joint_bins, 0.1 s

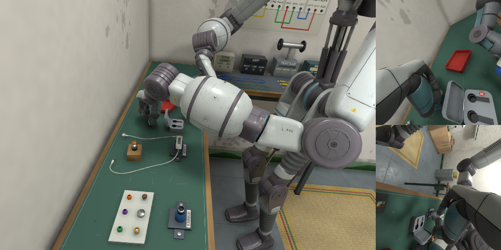R joints 23 50 -51 126 -118 38 88, 448 -25 103, 69 35 -63, -51 86 -8, 2, tips 24 38 134, 28 67 135, 9 54 84. L joints 32 18 -40 93 50 -64 -34, 596 -59 10, 3 -6 -100, -34 94 -7, 0, tips 24 -45 132, 28 -68 134, 8 -55 79. Torso joints 563. Camera 668 675 489, -25 -80 -55, -97 24 9

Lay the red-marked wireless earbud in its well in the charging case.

127 124 131 127 122 132 140 1 128 128 128 128 128 128 128 128 128 129 128 128 129 128 127 129 0 128 130 130 128 126 130 128 128 128 128
